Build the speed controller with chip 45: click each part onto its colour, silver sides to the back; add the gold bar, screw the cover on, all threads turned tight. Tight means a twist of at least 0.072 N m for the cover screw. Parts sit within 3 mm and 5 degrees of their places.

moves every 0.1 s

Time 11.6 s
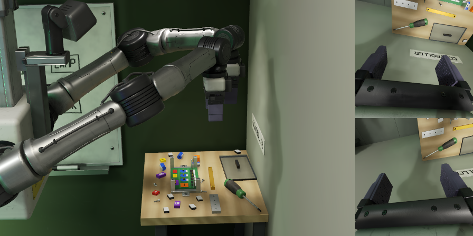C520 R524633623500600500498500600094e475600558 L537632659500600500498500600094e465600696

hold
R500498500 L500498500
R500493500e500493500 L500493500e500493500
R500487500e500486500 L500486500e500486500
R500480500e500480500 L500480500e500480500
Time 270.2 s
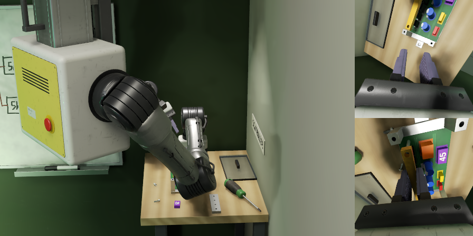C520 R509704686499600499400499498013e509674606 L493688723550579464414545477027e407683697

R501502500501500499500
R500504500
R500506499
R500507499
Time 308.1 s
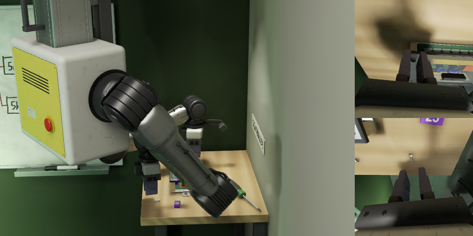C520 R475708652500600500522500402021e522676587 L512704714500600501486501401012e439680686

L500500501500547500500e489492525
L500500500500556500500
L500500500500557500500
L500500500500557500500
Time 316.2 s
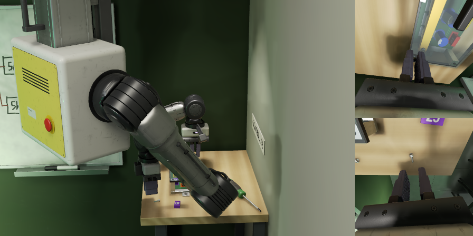C520 R475708652500600500522500402021e522676587 L512704714500600500400500506008e432671706

L500500500500557500500
L500500500500557500500
L500499500500557500500
L500499500500557500500
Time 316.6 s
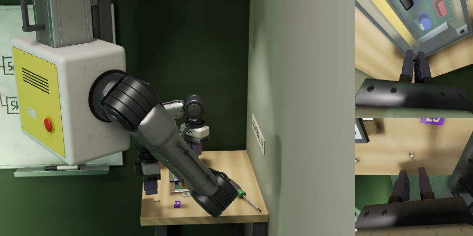C520 R475708652500600500522500402021e522676587 L512704714501600500436500577008e431666713

L500499500501557500500e499482517
L500499500501556500500
L500499500500556500500
L500499500500557501500
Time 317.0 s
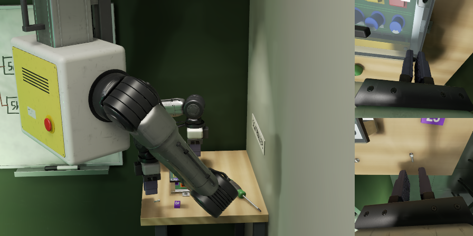C520 R475708652500600500522500402021e522676587 L512704714501600500511500599008e430659719

L500499500500557501500
L500499500500557500500
L500499500500556500500
L500499500500557500500
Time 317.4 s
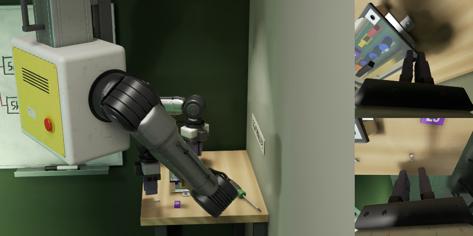C520 R475708652500600500522500402021e522676587 L512704714500600500580500560008e431654723

L500499500500557500500
L500499500501557500500
L500499500501557500500
L500499500500557500500
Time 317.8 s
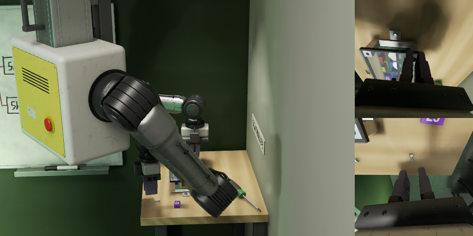C520 R475708652500600500522500402021e522676587 L512704714500600501599500483008e432649726

L500499500500556500500
L500499500500557500500
L500499500500557500500
L500499500500557500500
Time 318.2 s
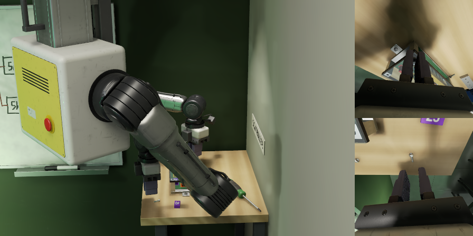C520 R475708652500600500522500402021e522676587 L512704714500600500555500417008e433644728

L499499500500553500500
L499499500500534500500
L500499500500513500500
hold
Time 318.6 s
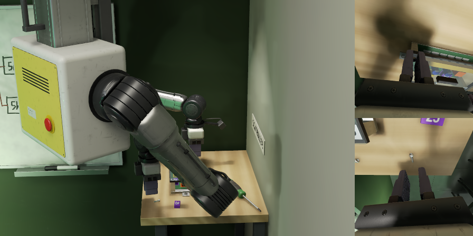C520 R475708652500600500522500402021e522676587 L512704714501600500508500400008e433642729

hold
L499499500500494501510
L499499500500486500507
L500499500500469500500e499502499
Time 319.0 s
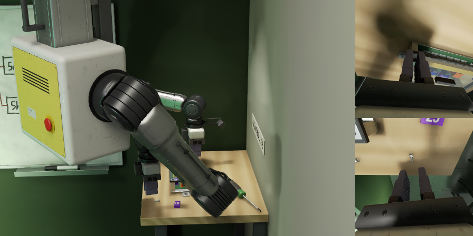C520 R475708652500600500522500402021e522676587 L512704714500600500517500401010e433642729

L499499500500453500500
L500500500500445500500
L500501499500443500500
L500500499500443500500
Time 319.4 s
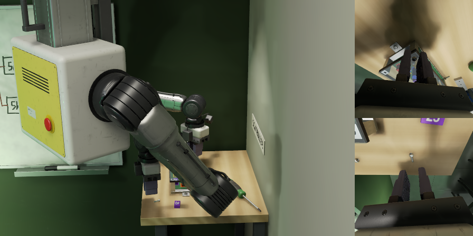C520 R475708652500600500522500402021e522676587 L512704714501600500578500438015e432645728

L500500500500443500500
L500500500500443500500
L500501500500443500500
L500501500500443500500
